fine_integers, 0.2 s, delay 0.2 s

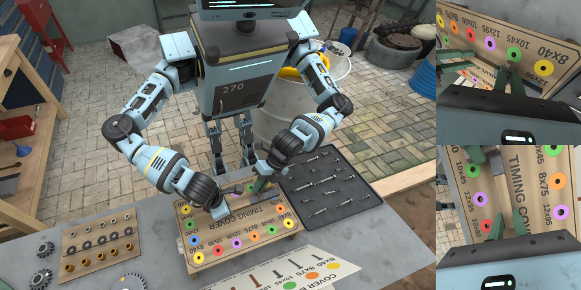R 526 -239 135, 0 39 -92, 100 0 0, 21. L 499 -116 144, 14 -46 -88, 1 88 -47, 11. Base. Camera 806 -358 838, -61 20 -77, 34 94 -2
52600,-23875,13493,-20004,-20073,-4093,2090,49886,-11650,14351,-343,29153,-7212,1065,0,0,0

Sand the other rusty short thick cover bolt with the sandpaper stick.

52653,-23903,13469,-20037,-20086,-4076,40,49883,-8415,13941,-386,29252,-7157,0,10,3,-4
